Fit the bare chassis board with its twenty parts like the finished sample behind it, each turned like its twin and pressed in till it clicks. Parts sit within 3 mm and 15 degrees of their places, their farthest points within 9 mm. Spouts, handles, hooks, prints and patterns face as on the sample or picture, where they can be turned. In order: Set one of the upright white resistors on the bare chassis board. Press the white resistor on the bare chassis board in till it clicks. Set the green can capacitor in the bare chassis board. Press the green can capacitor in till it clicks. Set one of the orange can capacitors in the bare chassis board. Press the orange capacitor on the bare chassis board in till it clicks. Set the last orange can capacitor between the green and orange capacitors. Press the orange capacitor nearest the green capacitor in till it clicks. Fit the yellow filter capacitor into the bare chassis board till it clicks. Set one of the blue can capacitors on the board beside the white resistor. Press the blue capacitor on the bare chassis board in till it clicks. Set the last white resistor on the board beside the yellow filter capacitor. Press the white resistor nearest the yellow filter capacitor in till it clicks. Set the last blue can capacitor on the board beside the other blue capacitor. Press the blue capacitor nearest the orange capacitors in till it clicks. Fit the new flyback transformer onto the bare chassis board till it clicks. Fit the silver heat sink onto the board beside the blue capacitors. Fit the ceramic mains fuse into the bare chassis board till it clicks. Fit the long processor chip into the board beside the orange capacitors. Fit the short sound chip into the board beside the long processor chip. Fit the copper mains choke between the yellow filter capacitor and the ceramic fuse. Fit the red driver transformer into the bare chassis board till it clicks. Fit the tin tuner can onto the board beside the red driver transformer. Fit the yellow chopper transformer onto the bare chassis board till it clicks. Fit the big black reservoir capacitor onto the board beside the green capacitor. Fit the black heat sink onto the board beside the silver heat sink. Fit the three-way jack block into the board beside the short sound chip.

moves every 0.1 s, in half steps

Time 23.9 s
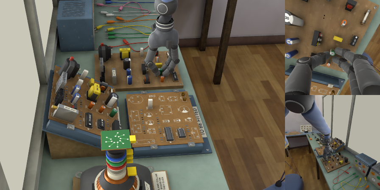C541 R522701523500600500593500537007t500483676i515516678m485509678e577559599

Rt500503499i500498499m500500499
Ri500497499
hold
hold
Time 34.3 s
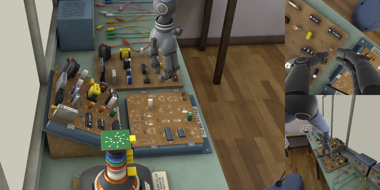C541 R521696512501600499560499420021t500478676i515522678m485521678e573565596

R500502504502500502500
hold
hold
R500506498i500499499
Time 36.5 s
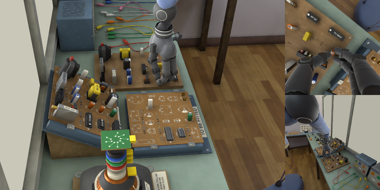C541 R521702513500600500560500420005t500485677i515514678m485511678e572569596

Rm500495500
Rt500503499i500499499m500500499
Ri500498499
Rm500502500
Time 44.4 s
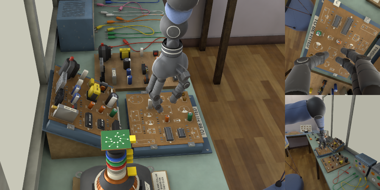C541 R524689469500600500411500454026t500478677i515533683m485520678e556564564

R496500602500494500500i500488495e537498582
R492506611500494500500e541504586
R490506611500492500500e543504582
R492504611502492500500e545504580
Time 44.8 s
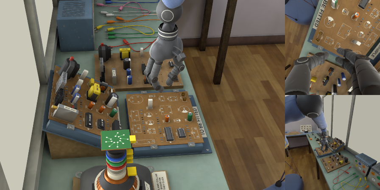C541 R522690493500600499414500449020t500478677i515522678m485520678e566563583

R492504611502494500500e546506575
R494506611502494500500e548506573
R492506611502494500500e550506571
R492504611502494500500e552504567
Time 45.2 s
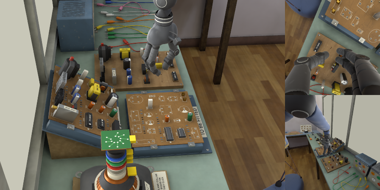C541 R520692518500600500417500445020t500478677i515521678m485520678e577564600

R492504611500494500500e552506561
R494504605502494500500
R493506593502494500500
R496512570
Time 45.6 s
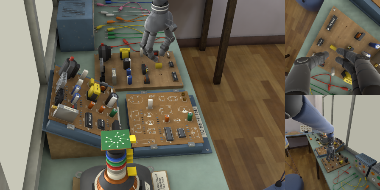C541 R518693542501600499419500441020t500478677i515521678m485520678e588565613

R499518544
R499514524e507508510
hold
hold
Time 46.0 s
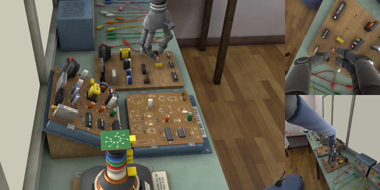C541 R517697549501600500420500441020t500478677i515521678m485520678e590566616

R502498496
hold
R502502498
R502508500
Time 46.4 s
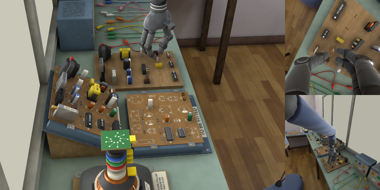C541 R518697549501600500420500441020t500478677i515521678m485520678e590566616

R502514500
R500516498
R500514498
R502510498500498502500
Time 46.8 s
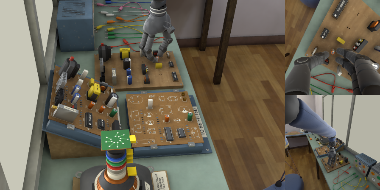C541 R517701549501600500420501441020t500478677i515521678m485520678e589569616

R502504498
R502500498500500500500
hold
hold
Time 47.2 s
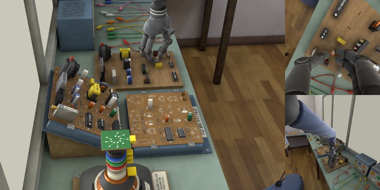C541 R517702549500600500420500440020t500478677i515521678m485520678e589570616

hold
Rt500505500i500494500m500496500
hold
Rt500505500i500494500m500496500
Rt500505500i500494500m500496500
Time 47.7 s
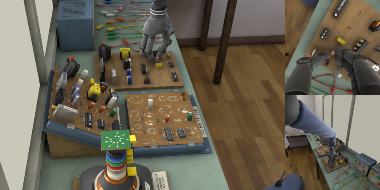C541 R517702549500600500420500440010t500483677i515516678m485517678e589570616

Rt500505500i500494500m500496500
Rt500502500i500497499m500495500
Rt500499500i500499499m500495500
R502498500m500495500
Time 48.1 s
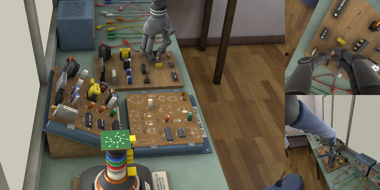C541 R517702549500600500420500440005t500484677i515514679m485511678e589570616

Rm500495500
Rt500504499i500497499m500500499
hold
Rm500502500
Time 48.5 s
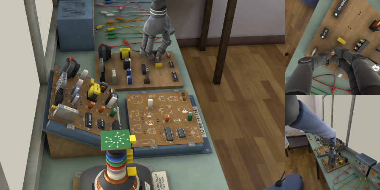C541 R517702549500600500420500440003t500486677i515514678m485509677e589570616

hold
hold
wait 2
R502476494
R503456486500498500500e502478494
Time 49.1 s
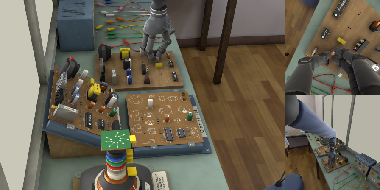C541 R517700549500600500420500440003t500486677i515514679m485510678e590569616

R507456453500484500500e489472481
R511466419500466500500e470476462
R514480393502454500500e453480445
R517488381500448500500e446484435
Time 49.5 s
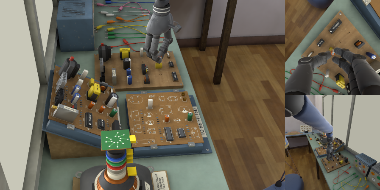C541 R519693536500600500432500427003t500486677i515514679m485510678e584562608

R519492377500446500500e446486431
R521492377500444500500e446488425
R519492377500444500500e445490419
R519492377498444498500e449490419
